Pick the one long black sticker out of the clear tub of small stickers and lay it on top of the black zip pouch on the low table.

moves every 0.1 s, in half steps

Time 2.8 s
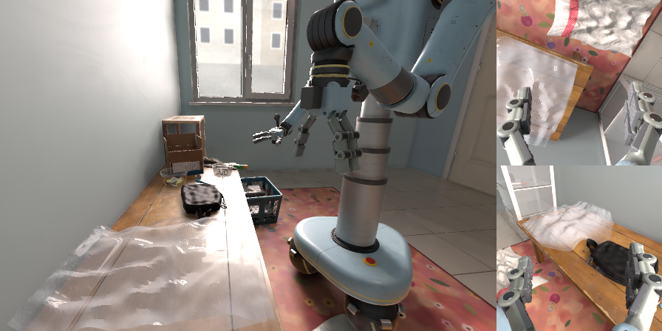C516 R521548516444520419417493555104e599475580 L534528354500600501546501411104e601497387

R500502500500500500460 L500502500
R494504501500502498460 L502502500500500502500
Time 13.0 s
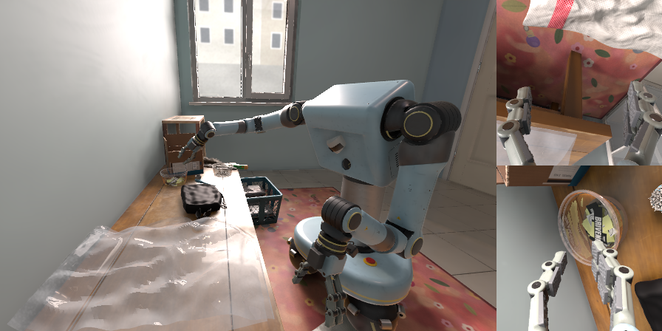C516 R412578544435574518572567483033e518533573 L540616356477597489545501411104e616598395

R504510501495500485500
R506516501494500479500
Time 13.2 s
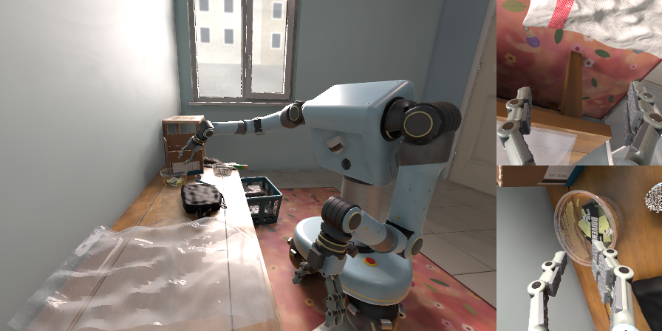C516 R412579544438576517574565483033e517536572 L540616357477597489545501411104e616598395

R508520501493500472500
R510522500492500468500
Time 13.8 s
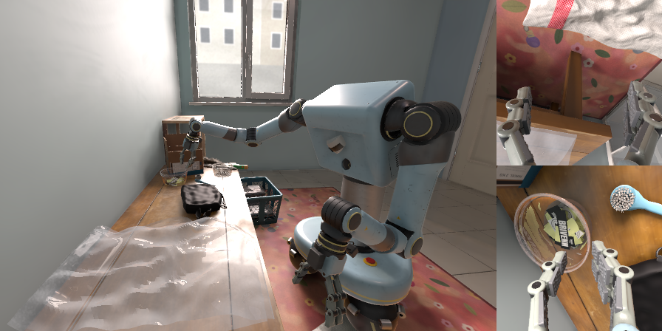C516 R415585544472596506593529478033e507550557 L540616357477597489545501411104e616598395

R510518500493500470500
R508516499494500475500
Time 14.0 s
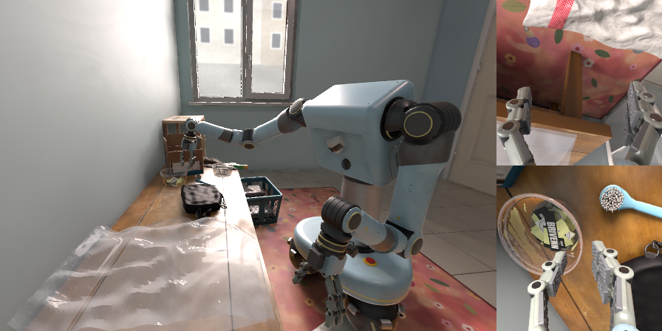C516 R416587544484599503596517478033e502551551 L540616357477597489545501411104e616598395

R506512501497500481500
R504506501500502490500
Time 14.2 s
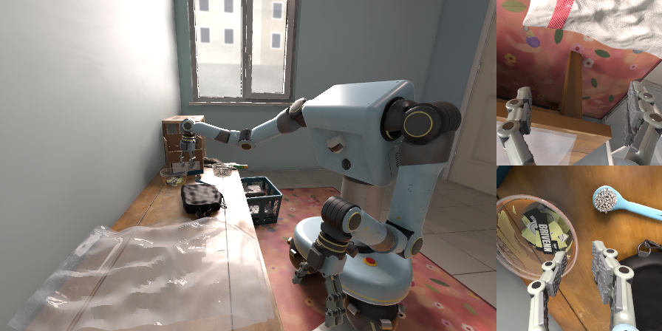C516 R417588543491600502597509478033e499551547 L540616357477597489545501411104e616598395

R502504500501502496500
hold
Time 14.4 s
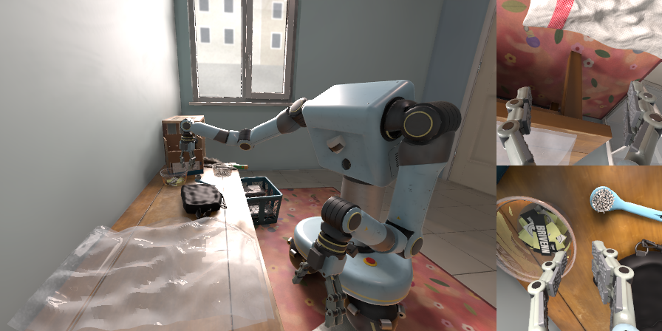C516 R417588543493600502597507477033e498551546 L540616357477597489545501411104e616598395

R500502500500500500500
hold
R502504500
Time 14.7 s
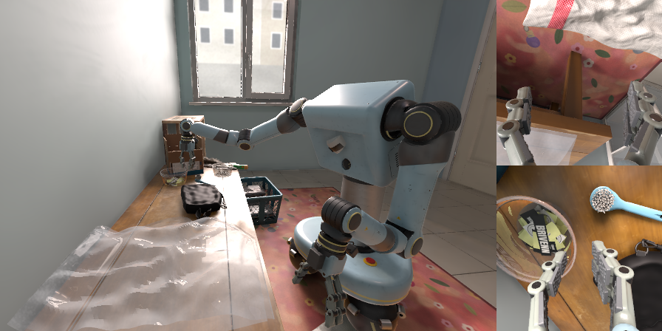C516 R417588543493600502597507477033e498551546 L540616357477597489545501411104e616598395

R502512502
R500524502
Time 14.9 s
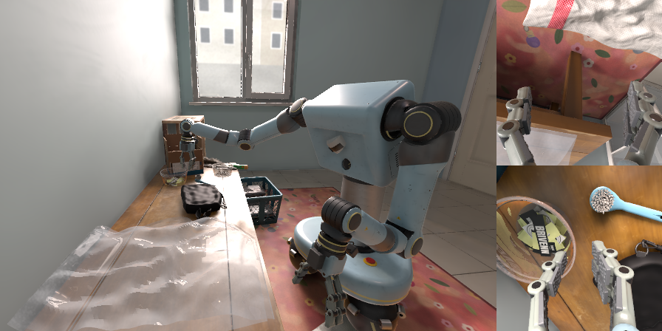C516 R417589544493600502597507477033e498551546 L540616357477597489545501411104e616598395

R498540500
R498554502
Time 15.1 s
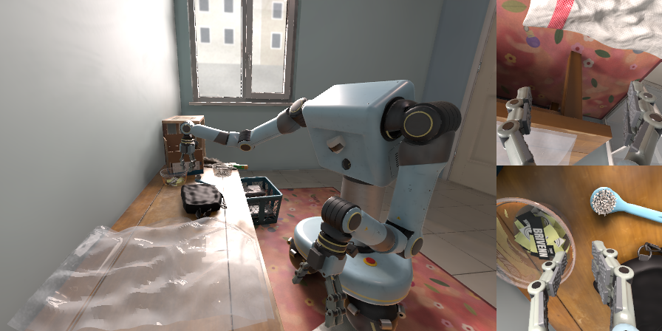C516 R417592544493600502597507477033e499552545 L540616357477597489545501411104e616598395

R500556502
R502548500
